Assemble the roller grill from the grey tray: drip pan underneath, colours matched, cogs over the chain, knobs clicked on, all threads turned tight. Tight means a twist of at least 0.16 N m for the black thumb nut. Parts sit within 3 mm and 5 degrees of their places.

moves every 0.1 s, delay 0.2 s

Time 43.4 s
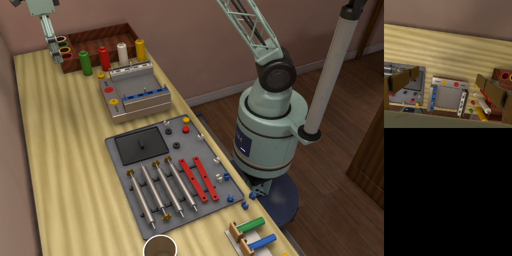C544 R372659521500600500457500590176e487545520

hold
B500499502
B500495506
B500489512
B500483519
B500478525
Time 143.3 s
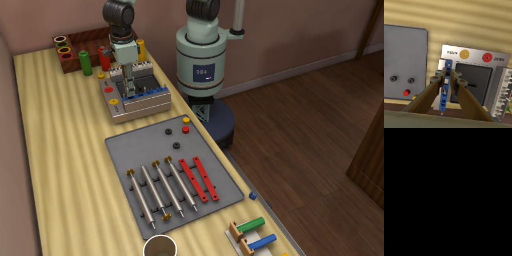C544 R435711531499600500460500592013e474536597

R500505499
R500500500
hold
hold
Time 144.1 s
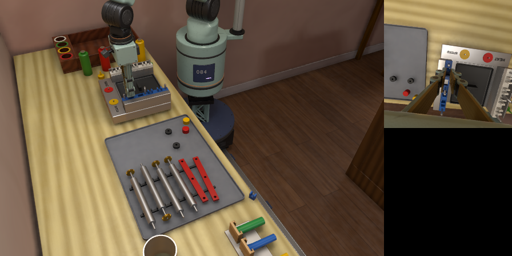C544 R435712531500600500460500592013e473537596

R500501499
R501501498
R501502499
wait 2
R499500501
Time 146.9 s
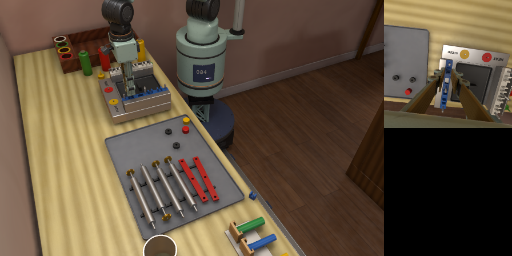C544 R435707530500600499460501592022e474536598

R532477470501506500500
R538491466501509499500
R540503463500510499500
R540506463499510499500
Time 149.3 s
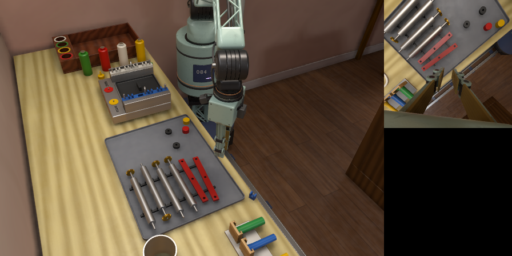C544 R531710443499600501541499591028e523568547

R540511464498510499500
R539515465498510499500
R534520468498509499500
R527524474498507499500
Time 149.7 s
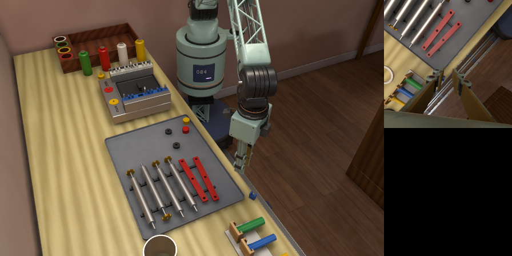C544 R547714428499600501554499584028e532583537

R518526482498504499500
R510524490498502499500
R504518495498501499500
R501512499
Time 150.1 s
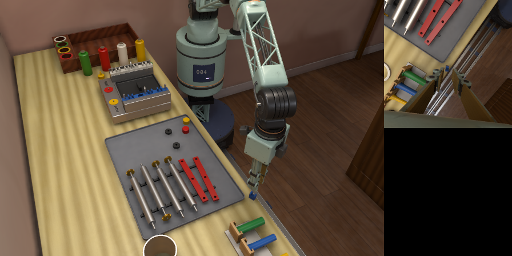C544 R558724418499600501562499579028e539599528

R500506500
hold
hold
hold
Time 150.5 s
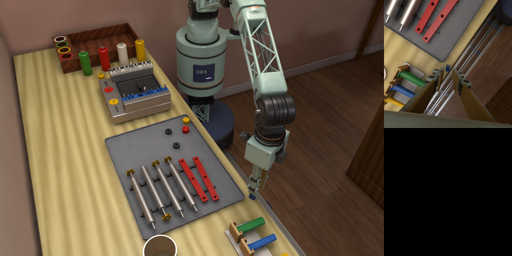C544 R558728418500600500562500578028e540602526

hold
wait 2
R498505501
R496510502
R496516502
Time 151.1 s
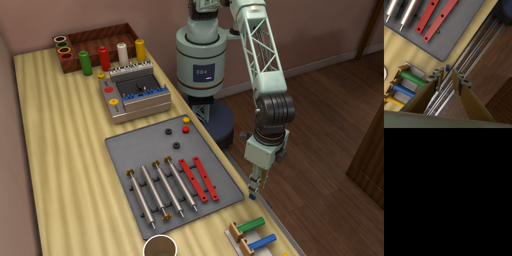C544 R558728418500600500562500578028e540601527

R497518501
R499515500
R500510500
R500504500
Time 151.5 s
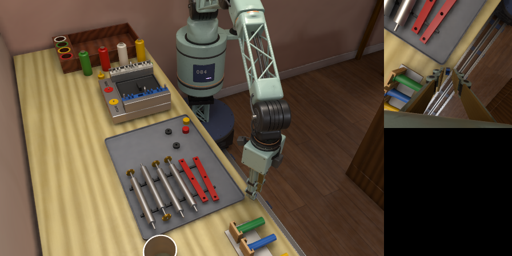C544 R557735418500600500562500578028e539603526

hold
hold
R500500500500500500472
hold
hold
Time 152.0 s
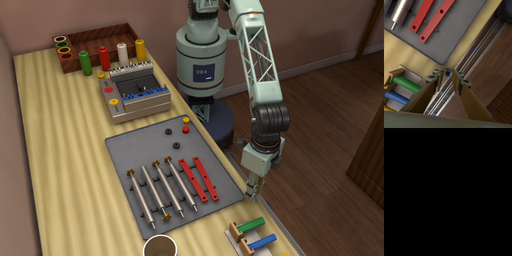C544 R557736418500600500562500578028e539604525

hold
hold
hold
hold
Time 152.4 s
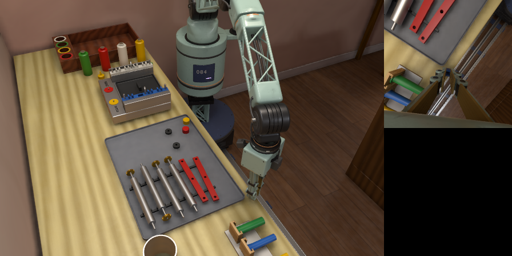C544 R557737418500600500562500578013e539604525

hold
R500493500
R500484501
R498472502
R495464504
R489458512500498500500
R481458520501496500500
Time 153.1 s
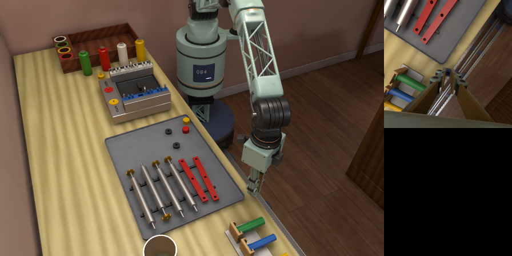C544 R556730419500600499562501578013e539601527

R473464529501493500500
R467475534502491500500
R464484538502489500500
R462488539502489501500
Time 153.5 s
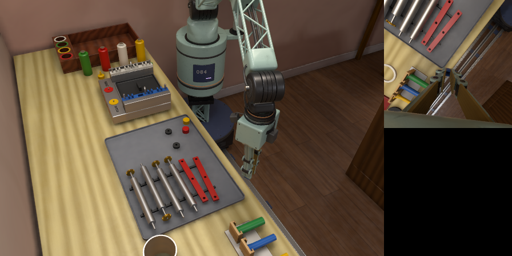C544 R549714426500600498558501582013e534584536

R462490539502489501500
R462490539502489501500
R462491539502489501500
R462491540502490501500
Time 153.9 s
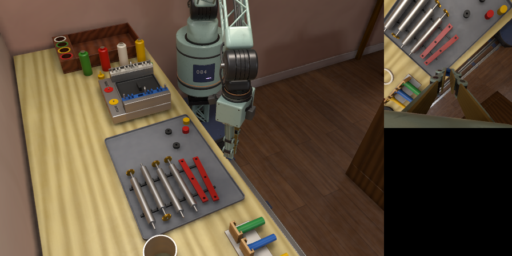C544 R533708443501600498544502590013e525567548

R462491540502489501500
R462491539502489501500
R462491539502489501500
R462491539502489501500
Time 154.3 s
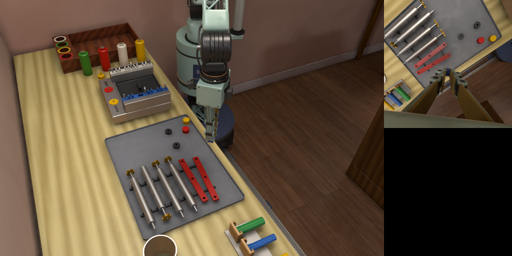C544 R517704460501600498529502596013e516555561

R461491540502489501500
R461491539502489501500
R462491540502489501500
R462491539502489502500
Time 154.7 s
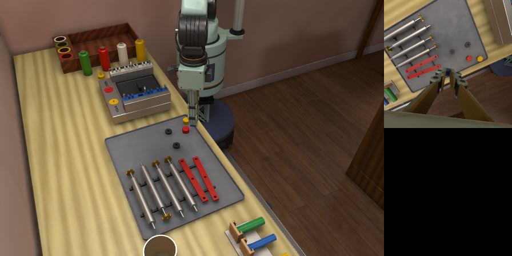C544 R501700477501600498513502599013e508545573

R462491539502489502500
R461491539502490501500
R461491539502490501500
R461491539502489501500
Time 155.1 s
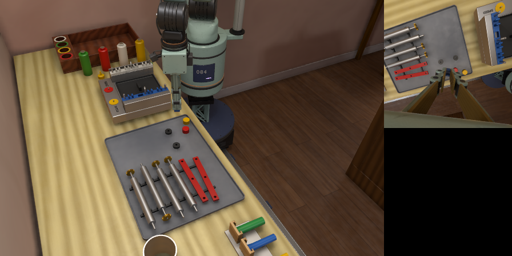C544 R486696494501600498496502600013e501537586

R462491539502489502500
R462491539502489502500
R462491539502489501500
R461494540502489501500
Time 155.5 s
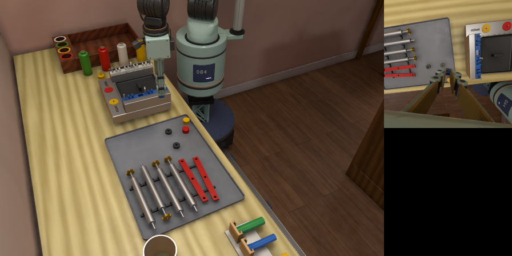C544 R469692511501600498481502598013e494531598

R462503538502490501500
R465516535502491502500
R473529526502494502500
R484536516
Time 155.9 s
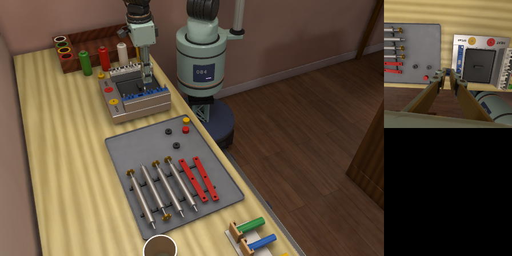C544 R454690528502600498465503594013e488527609

R492536507
R497531502
R499521500
R500513499
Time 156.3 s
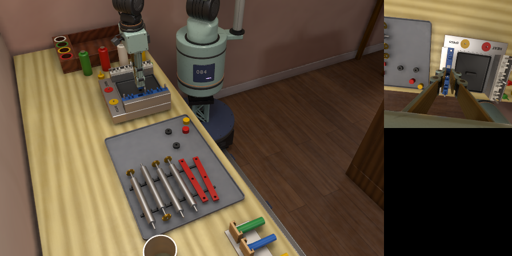C544 R446704536501600499460501592013e481531605

R500506500
hold
hold
hold
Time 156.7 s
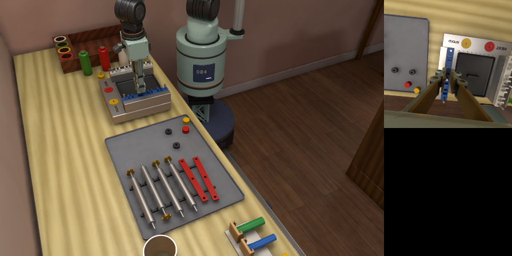C544 R445710536500600500460500592013e479533601

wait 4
R500501500501499500500
R500503500
R500504499
R500504500
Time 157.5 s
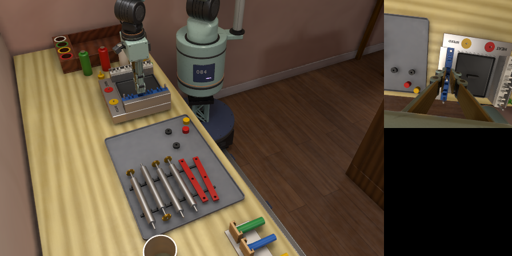C544 R445711536500600500460500591013e479533600

R500504500
R501504500
R500504500
R500504500
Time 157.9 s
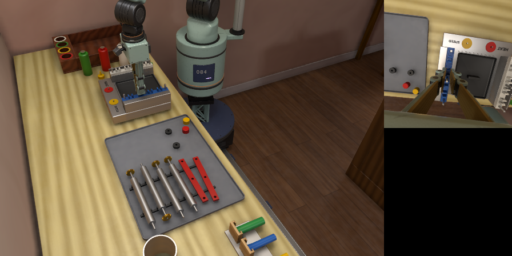C544 R445713536500600500460500591013e479534599

R500505500
R500504500
hold
hold
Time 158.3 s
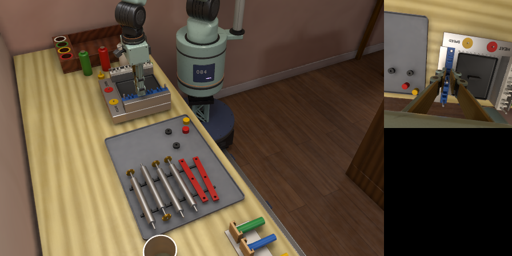C544 R445714535500600500460500591013e478535598

R500501500500500500510
R500501500500500500509
hold
hold
hold
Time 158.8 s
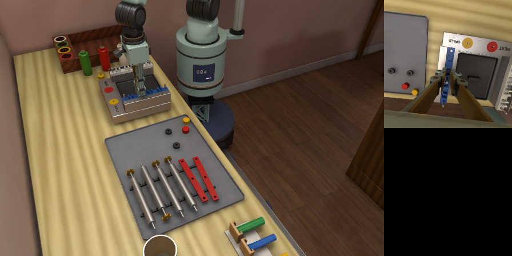C544 R445714536500600500460500591017e478535597

hold
R500496500
R500489500
R501479499
R502469496
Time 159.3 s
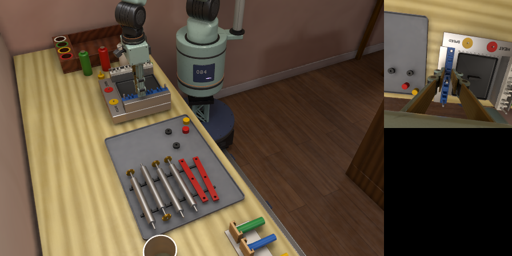C544 R445714536500600500460500591022e478535598

R506463488500503500514
R511463475500507500500
R516474464501512500500
R519490456501516500500
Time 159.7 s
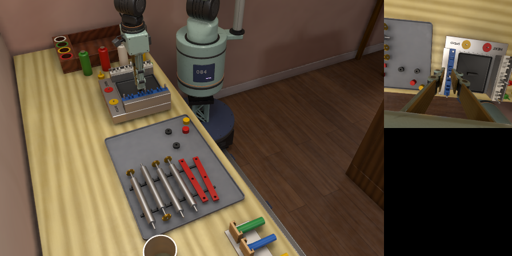C544 R447700532500600500462500593028e483530605

R521503453500518499500
R522509453499519499500
R522511453499520499500
R521513452498520500500
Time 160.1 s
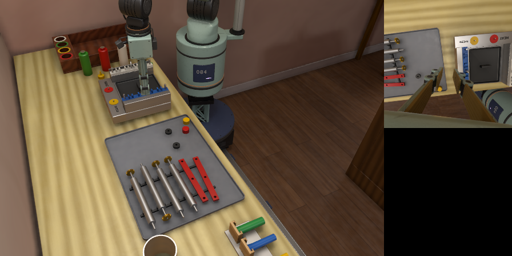C544 R455696514500600501485499599036e487533597

R521513453498519500500
R522511453498519499500
R521511452498519499500
R521512453498519500500
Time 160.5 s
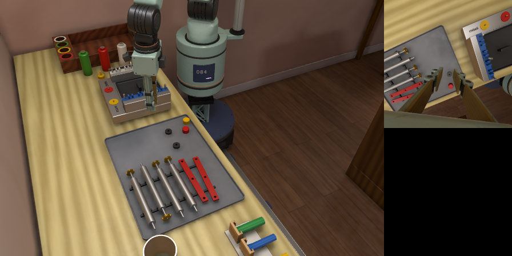C544 R464701494499600502514498599036e490541583

R522512453498519500500
R521512453498519500500
R521512453498519500500
R521512454497519499500
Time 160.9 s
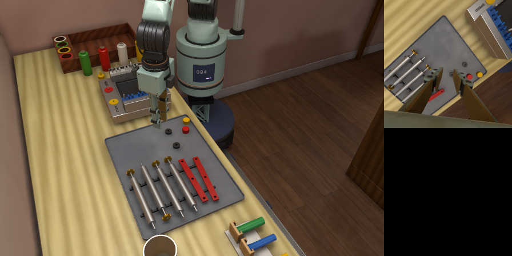C544 R473705474500600502541498591036e493551568

R521512453497519499500
R521512453498519500500
R522514453498520500500
R521515453498520500500
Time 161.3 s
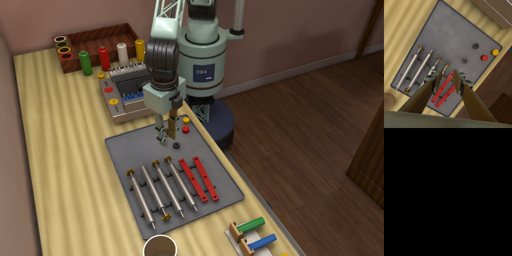C544 R482709455500600502565499576036e497562555

R520518456497519500500
R518524461498517500500
R513527470498514500500
R508528480497510500500
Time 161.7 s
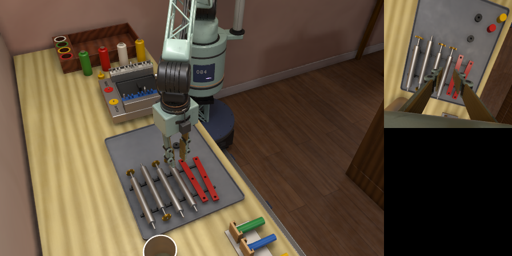C544 R491716436500600502584499555036e501577541

R504523490497506500500
R502517496
R500511499
hold
